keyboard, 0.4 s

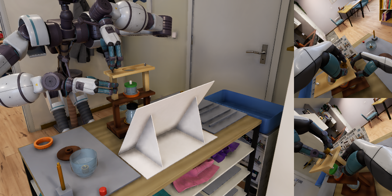R -169 342 1004, 79 26 55, 57 0 -82, 19, tips 22 39 153, 29 78 155, 5 79 154. L -161 247 1009, 0 100 0, -56 0 83, 20, tips 21 -36 153, 34 -78 155, 9 -76 154. Base. Camera 588, -1 38 93, 100 3 0

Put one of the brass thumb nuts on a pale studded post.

R> x15 L> f8 x15
